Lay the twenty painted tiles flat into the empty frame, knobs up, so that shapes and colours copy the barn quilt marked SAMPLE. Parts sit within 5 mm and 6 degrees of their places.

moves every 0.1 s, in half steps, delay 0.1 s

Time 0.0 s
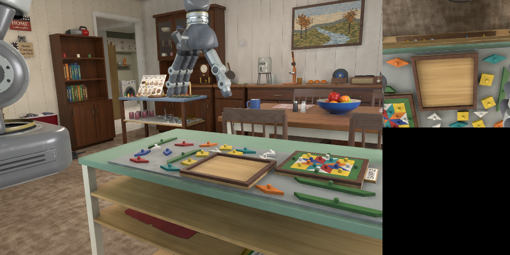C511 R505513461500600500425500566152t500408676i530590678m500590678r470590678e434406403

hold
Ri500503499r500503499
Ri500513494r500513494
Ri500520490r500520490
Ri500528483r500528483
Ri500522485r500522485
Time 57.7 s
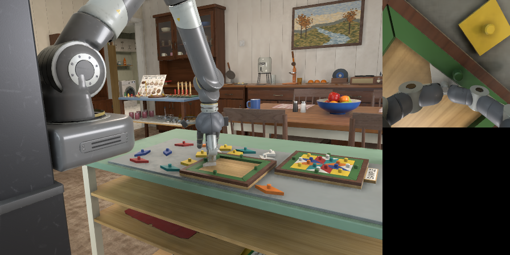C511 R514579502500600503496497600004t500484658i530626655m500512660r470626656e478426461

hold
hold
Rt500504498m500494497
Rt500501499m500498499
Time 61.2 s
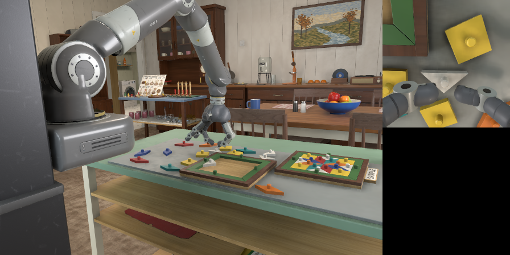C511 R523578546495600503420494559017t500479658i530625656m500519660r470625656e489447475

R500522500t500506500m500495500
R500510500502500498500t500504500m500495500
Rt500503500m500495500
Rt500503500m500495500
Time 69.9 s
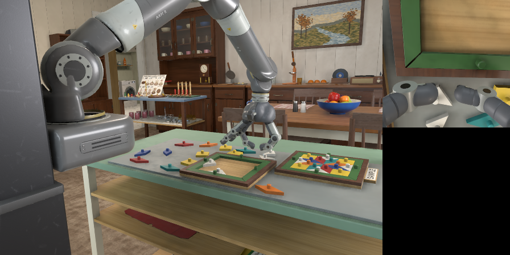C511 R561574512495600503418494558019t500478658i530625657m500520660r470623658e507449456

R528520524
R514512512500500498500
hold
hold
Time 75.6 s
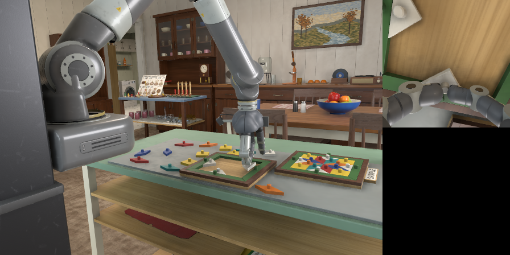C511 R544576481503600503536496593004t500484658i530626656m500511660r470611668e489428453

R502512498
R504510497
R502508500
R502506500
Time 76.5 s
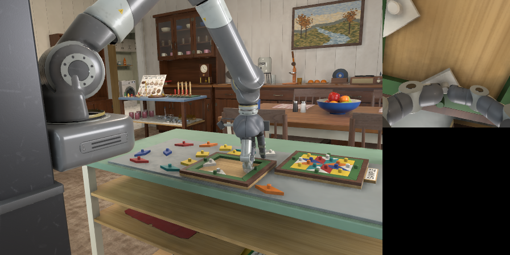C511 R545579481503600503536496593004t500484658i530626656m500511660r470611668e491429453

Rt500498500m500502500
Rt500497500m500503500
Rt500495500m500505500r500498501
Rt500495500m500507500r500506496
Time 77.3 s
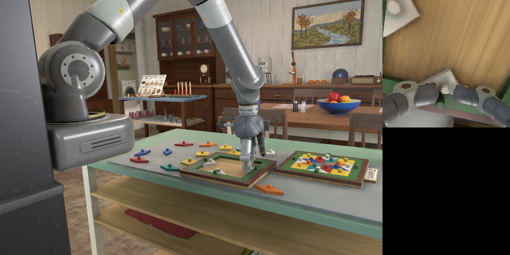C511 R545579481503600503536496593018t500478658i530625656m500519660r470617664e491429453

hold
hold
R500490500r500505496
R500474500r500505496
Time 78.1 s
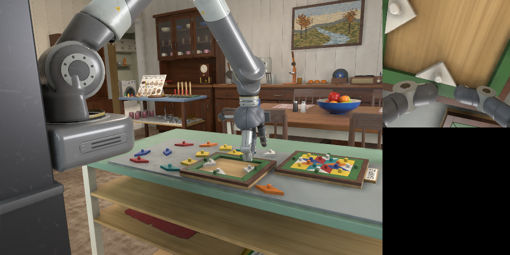C511 R548571486503600503536496593019t500478658i530625656m500520660r470623659e488427453

R545498576502502500500
R550500583
R552500585
R551500587502500500500
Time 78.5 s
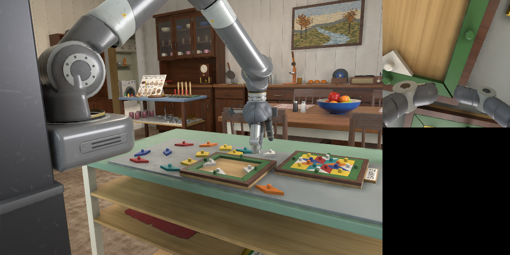C511 R559571503502600503537496593019t500478658i530625656m500520660r470623658e493437462

R553502587504502499500
R553506587
R548514581
R542522572504500499500
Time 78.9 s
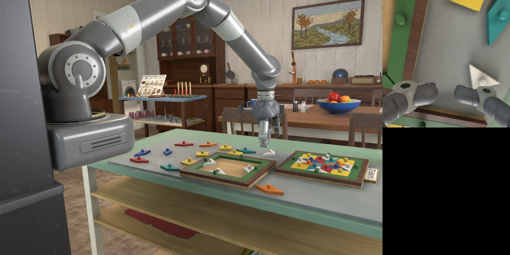C511 R570572522502600504538495592019t500478658i530625656m500520660r470623658e499453470

R535526555
R526524538
R514516522
R506506509
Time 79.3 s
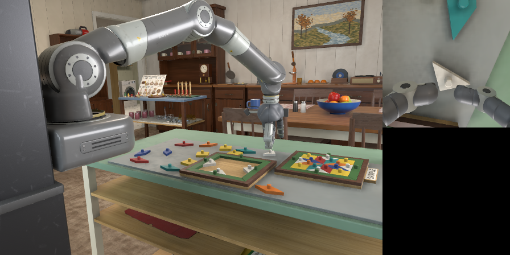C511 R576577532502600505538495592019t500478658i530625656m500520660r470623658e503466474

hold
hold
hold
R500512498t500505500m500495500
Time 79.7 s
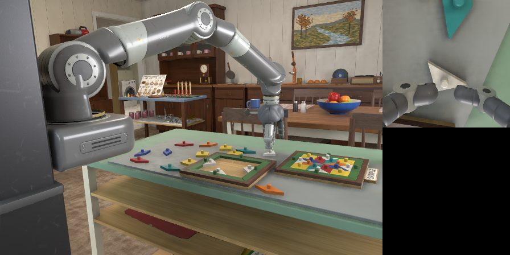C511 R576577532502600506538494592019t500478658i530625656m500520660r470623658e503466474

R502524498500502500500
R502522500t500505500m500495500r500501499
R500510500t500504500m500495500
R500502500t500504500m500495500
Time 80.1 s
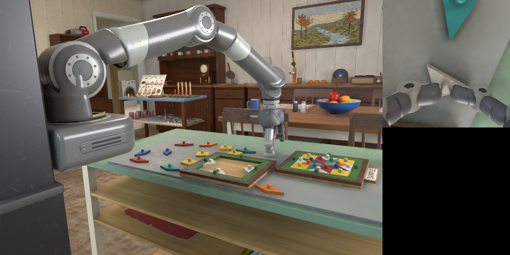C511 R576581532502600506539494592008t500483658i530625656m500514660r470623659e503468475

Rt500504500m500495500r500502498
Rt500500499m500499499
R500500500t500501498i500498502m500496497r500501499
R500494500t500502497i500495505m500495496r500498502
R500482500t500503498i500493506m500495498r500496503
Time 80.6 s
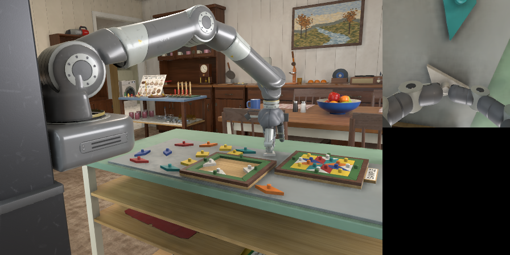C511 R576581532502600506539494592005t500484658i530624657m500512660r470622660e503468475

R500464500i500493506m500495498r500496504
R500454500t500504498i500493506m500494498r500495504
R498458498t500505498i500493506m500493497r500496503
R498466498500500500500t500505497i500494505m500492496r500495504
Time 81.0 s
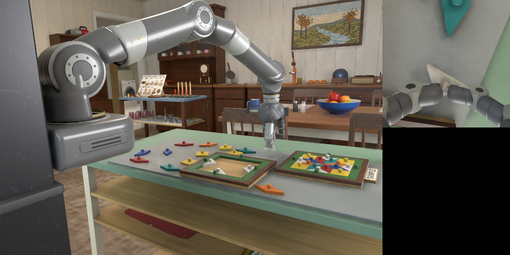C511 R576573532503600506539493592005t500484658i530616664m500511660r470615665e502463474

R500482500i500495504r500495504
hold
R500500500t500506497i500497502r500497502
hold
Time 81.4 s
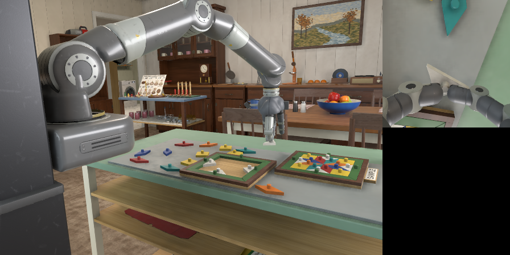C511 R576570532503600506539493592004t500484658i530609669m500511660r470610669e501461473

hold
Rr500498501
Rr500502499
Rr500503498
R500500500r500504497
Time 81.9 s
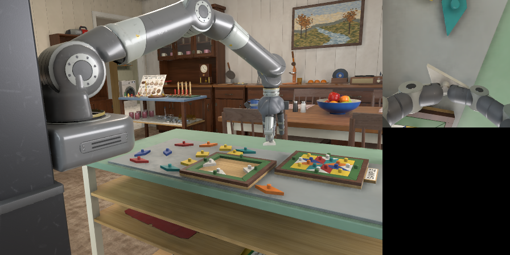C511 R576570532503600506539494592004t500484658i530606672m500512660r470610669e501461473

hold
Rr500503498
Rr500505496
Rr500505497
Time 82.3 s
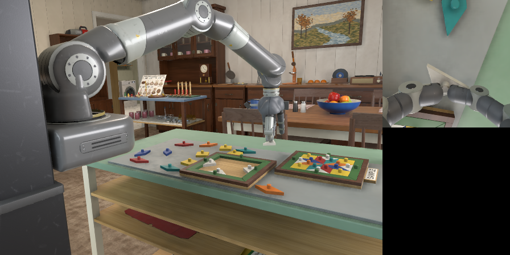C511 R576570532503600506539494592004t500484658i530606672m500512660r470614666e501462473

hold
hold
hold
R489500492500510500500i500505497r500508493
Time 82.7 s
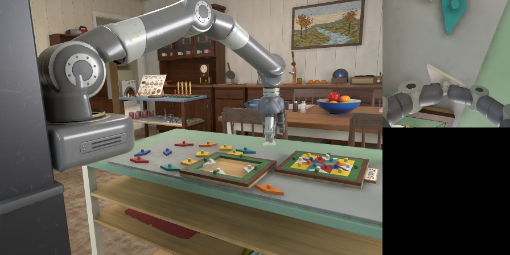C511 R576570532503600506539494592004t500484658i530606672m500512660r470616664e501461473

R477500483500524500500r500508493
R463498474498536500500i500505497r500509492
R454498465498548500500i500505496
R445500460498556500500i500505496e449444508
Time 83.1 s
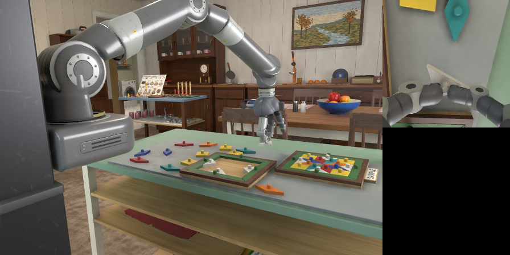C511 R569570526504600505562494578004t500484658i530611668m500512660r470625656e495452473

R440500457498560500500
R438500457498560502500
R440500455498562502500
R440500455498562502500
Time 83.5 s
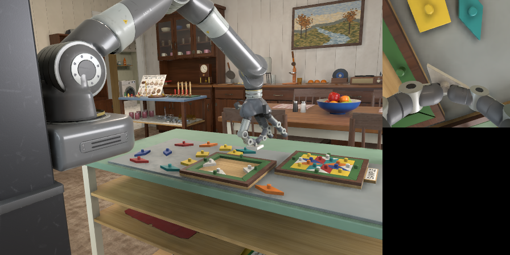C511 R555570516505600502591495541004t500484658i530611668m500512660r470626655e484441475

R438500457498560502500
R445502462496554503500
R456504467498546502500
R468508475498534502500
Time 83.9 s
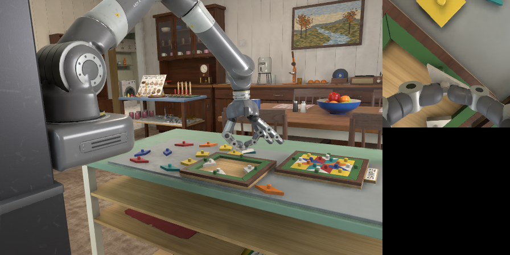C511 R543570508504600500600496500004t500484658i530611668m500512660r470626655e475435476

R479512483498522502500
R489522494
R498524498
R500516500
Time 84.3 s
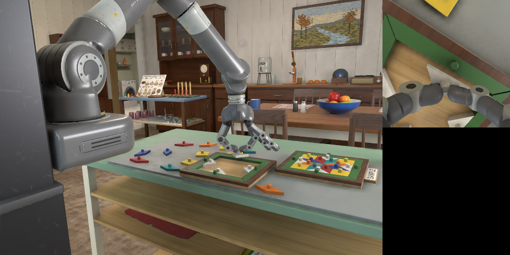C511 R540574506503600499599497490004t500484658i530611668m500512660r470626655e474436477

R500504500500500500500
hold
hold
R500502500
R500504500
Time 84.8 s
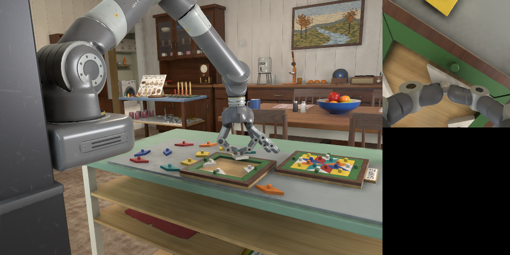C511 R540575506503600499599497490004t500484658i530611668m500512660r470626655e474436478

R500508500
R500510500
R500510502
R501510504
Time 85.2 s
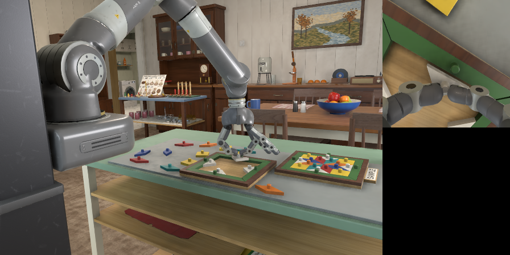C511 R540577506503600498599497490004t500484658i530611668m500512660r470626655e475438478

R502508502
R502506502
hold
hold
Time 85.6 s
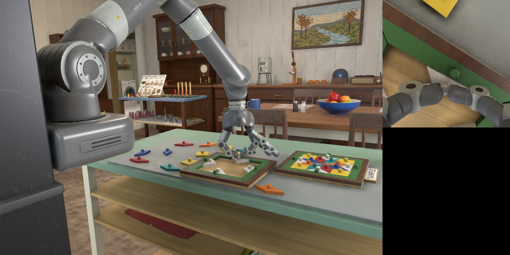C511 R541578506503600498599497490004t500484658i530611668m500512660r470626655e476439479

hold
Rt500503499i500503498m500496498
Rt500499500i500501500m500499500
Rt500498500m500502500
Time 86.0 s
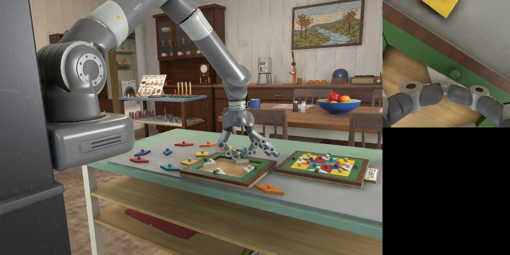C511 R541578506503600499599497490004t500484658i530612668m500512660r470626655e476439479

Rt500497500m500503500
Rt500495500m500506500
Rt500495500i500507495m500507500r500499501
Ri500510492
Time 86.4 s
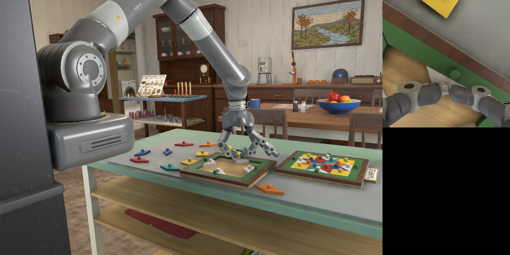C511 R541578506503600499599497490012t500480658i530612668m500515660r470626655e476439479

Ri500510492
Ri500506495r500499501
hold
Ri500505496
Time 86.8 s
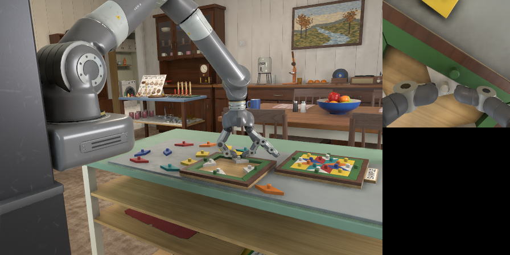C511 R541578506503600499599497490018t500478658i530621660m500520660r470625656e476439479

hold
R500490500
R500474500t500501500i500502498
R500466510
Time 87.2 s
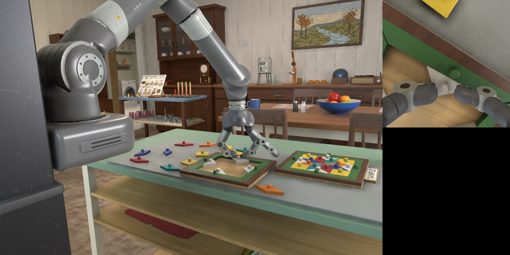C511 R541577506503600498599497490019t500478658i530623659m500520660r470625657e475437478

R499466529
R499478555500498498500i500503497
R501496581
R499514593502498498500
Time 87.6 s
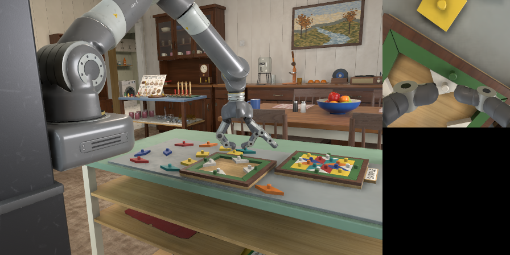C511 R540571515504600499600496491018t500478658i530622659m500520660r470625657e472439481

R501524591501498496500
R500526575
R500522553502500498500
R501516530
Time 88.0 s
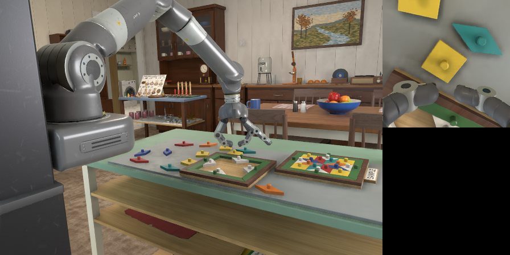C511 R541576533506600499599494492018t500478658i530622659m500520660r470625657e471449489

hold
R500500502
hold
hold
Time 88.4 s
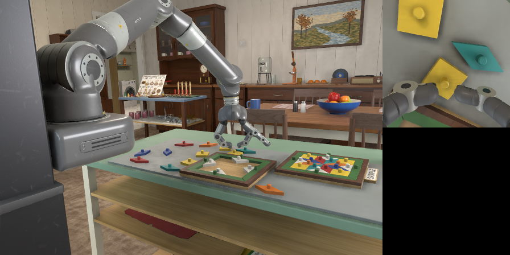C511 R541577536506600499599494492018t500478658i530622659m500520660r470625657e471450490

R500512498t500505500i500502498m500495500
R500522498
R500520498m500495500
R500510500t500504500i500503497m500494500
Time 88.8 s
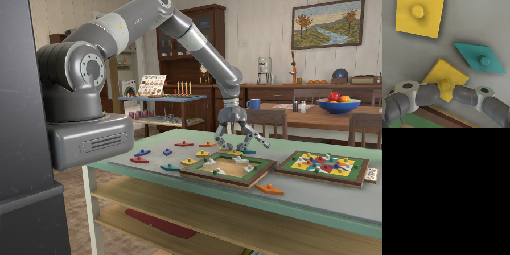C511 R541580536506600499599494492011t500482658i530621660m500516660r470625657e472452490

R500504498t500503500m500495500
Rt500499500m500495500
Rt500500499m500498499r500499501
R500500500t500502498i500501499m500495497r500496504
R498494500t500503498i500499501r500493506
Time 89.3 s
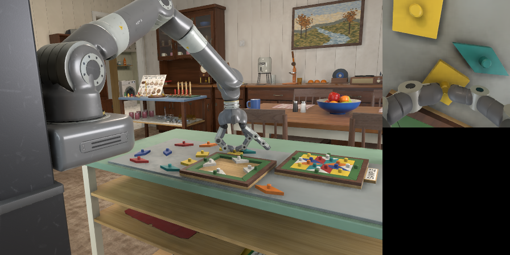C511 R541581536506600500599494492006t500483658i530621660m500512661r470624657e472452490

R498482500t500504498i500497502r500493506
R500466500i500497503m500495497r500494505
R502454500t500505498i500496503m500494497r500493505
R500456500i500492506m500493496r500493505
